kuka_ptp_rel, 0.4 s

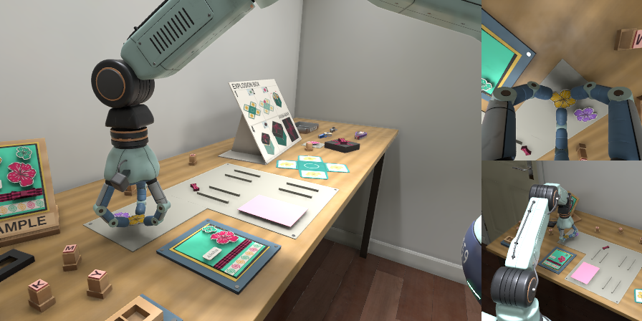R joints -12 58 62 -1 53 10, 617 134 26, 0 1 -100, 100 4 0, 31, tips 0 -24 132, 21 12 132, -21 12 132. Torso joints 286. Base. Camera 247 502 308, 38 -87 -31, -91 -41 2

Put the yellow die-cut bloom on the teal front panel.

PTP_REL {A1 -0.67, A2 -7.76, A3 17.40, A4 -0.19, A5 -7.81, A6 0.99}
GRIP(28.5)
SET_thumb({thumb_x 0.0, thumb_y 1.1, thumb_z -0.7})
